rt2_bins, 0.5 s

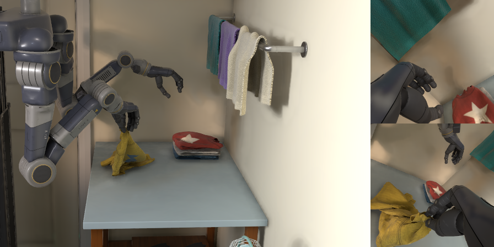R 328 39 203, 15 27 -95, 46 83 31, 0, tips 14 42 125, 23 54 126, 4 54 124, -13 48 122, -28 50 109. L 531 342 264, 47 0 -88, -88 0 -47, 35, tips 15 -22 124, 21 -72 125, 4 -72 125, -13 -73 122, -28 -74 109. Base. Camera 312 -1672 740, 13 95 -29, 99 -12 5

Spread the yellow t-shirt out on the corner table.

0 137 96 141 134 126 128 255 128 128 128 128 128 128 128 128 128 128 128 128 128 128 128 128 128 128 128 128 128 162 128 128 128 128 128 128 128 128 128 128 128 128 128 128 128 128 128 128
